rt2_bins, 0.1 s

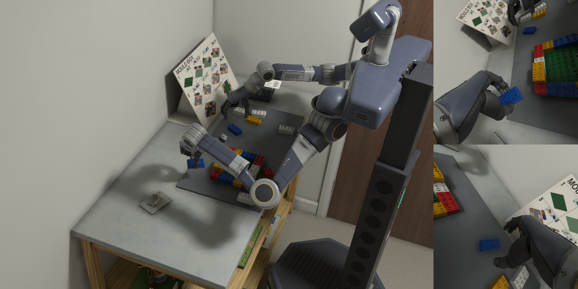R 568 -38 89, 0 0 -100, 78 62 0, 71, tips 15 4 124, 24 90 126, 7 89 125, -9 40 66, -21 39 59. L 517 327 102, 0 0 -100, -69 73 0, 26, tips 15 -26 124, 23 -66 125, 6 -66 125, -10 -41 58, -22 -41 52. Base. Camera -300 1441 1269, 43 -66 -62, -83 -56 3

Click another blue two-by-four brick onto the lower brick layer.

0 133 115 128 128 128 114 66 128 128 128 128 128 128 128 128 128 128 128 128 128 128 128 126 118 129 128 128 142 226 128 128 128 128 128 128 128 128 128 128 127 127 128 127 127 128 128 128
